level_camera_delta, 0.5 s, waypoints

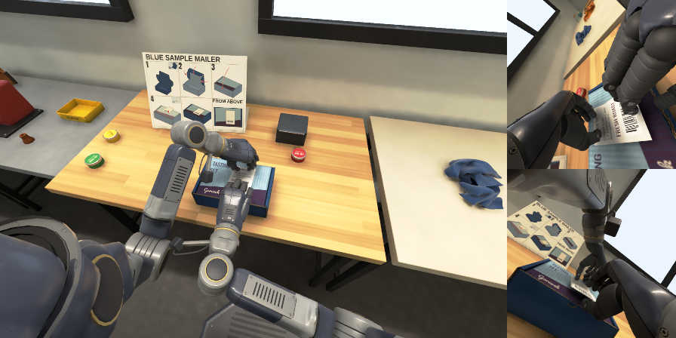R -55 524 318, 10 71 70, 13 -71 70, 23, tips 15 28 124, 21 65 125, 4 65 125, -13 66 121, -28 68 109. L -34 537 430, 3 96 26, -99 7 -13, 23, tips 16 -29 124, 21 -66 125, 4 -66 125, -13 -67 121, -27 -69 109. Base. Camera 1429, 0 79 62, 100 0 0

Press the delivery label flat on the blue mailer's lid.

R501500503500500500499t500501500i500500500m500500500r500500500l500500500 L500507501499500499504t499504501i500500500m500500500r500500500l500500500 B500500500
